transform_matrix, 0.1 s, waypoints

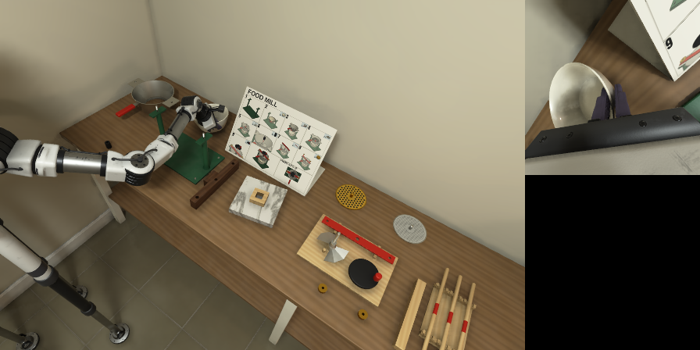R 960 -163 848, 57 -9 -81, -54 -79 -29, 10. Base. Camera 152 -862 1786, 56 31 -77, 56 -82 8
matrix: 0.616 -0.539 0.574 0.960 -0.604 -0.791 -0.094 -0.163 0.505 -0.289 -0.813 0.848; gripper: 0.010
base: 0.000 0.000 0.000

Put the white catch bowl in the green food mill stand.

matrix: 0.613 -0.534 0.582 0.961 -0.607 -0.790 -0.084 -0.164 0.505 -0.302 -0.808 0.900; gripper: 0.000
